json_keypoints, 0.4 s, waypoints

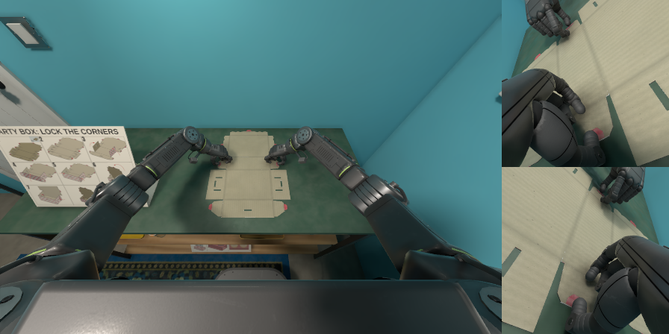R 581 -106 0, 1 4 -100, 18 98 4, 13, tips 14 22 90, 14 59 93, 5 37 62, -8 34 55, -18 33 50. L 580 127 0, 1 -4 -100, -17 98 -4, 13, tips 14 -22 90, 14 -59 93, 5 -37 63, -9 -34 56, -18 -33 50. Base. Head 0 54. Camera 125 0 605, 59 0 -81, 0 -100 0
{"right": {"points": [579.3, -111.7, 119.4, 577.6, -122.9, -1.2, 583.5, -90.0, 0.3], "thumb": [14.1, 21.7, 90.3], "index": [13.8, 58.9, 92.6], "middle": [4.9, 36.6, 62.3], "ring": [-8.5, 34.1, 55.2], "little": [-17.6, 32.8, 50.1]}, "left": {"points": [579.0, 132.6, 119.4, 577.3, 143.9, -1.2, 583.1, 111.1, 0.3], "thumb": [14.0, -21.9, 90.3], "index": [14.0, -58.8, 92.5], "middle": [5.4, -37.0, 62.5], "ring": [-8.6, -34.3, 55.6], "little": [-18.0, -32.6, 49.9]}, "base": [0.0, 0.0, 0.000], "head": [0.000, 0.943]}

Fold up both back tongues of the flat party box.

{"right": {"points": [580.6, -114.9, 134.4, 578.4, -127.3, 14.0, 584.3, -94.6, 15.1], "thumb": [13.4, 22.6, 90.3], "index": [12.8, 60.0, 93.6], "middle": [5.5, 36.1, 62.9], "ring": [-8.6, 34.2, 55.0], "little": [-18.1, 32.8, 50.2]}, "left": {"points": [580.2, 137.6, 134.8, 578.1, 150.8, 14.3, 584.2, 116.3, 15.5], "thumb": [14.0, -20.3, 91.2], "index": [14.0, -57.5, 92.1], "middle": [5.4, -37.1, 62.5], "ring": [-8.7, -33.9, 55.2], "little": [-18.1, -32.1, 50.5]}, "base": [0.2, 0.0, 0.000], "head": [0.000, 0.941]}
